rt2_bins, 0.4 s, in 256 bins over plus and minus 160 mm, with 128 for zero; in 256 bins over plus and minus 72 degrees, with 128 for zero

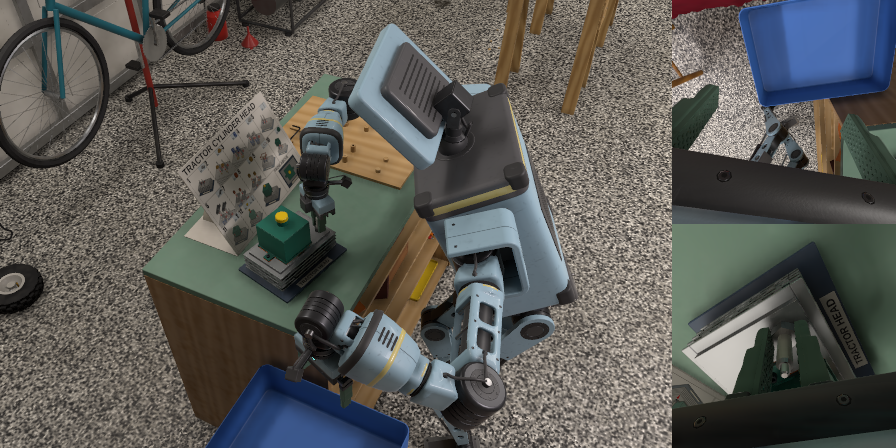R 435 -82 102, 0 0 -100, -56 83 0, 20. L 374 512 258, 0 0 -100, 70 -72 0, 110. Base. Camera 277 1221 1399, 6 -71 -70, -100 -5 -4

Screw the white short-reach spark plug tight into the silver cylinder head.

0 128 128 128 128 128 69 220 128 128 128 128 128 128 0 128 128 128
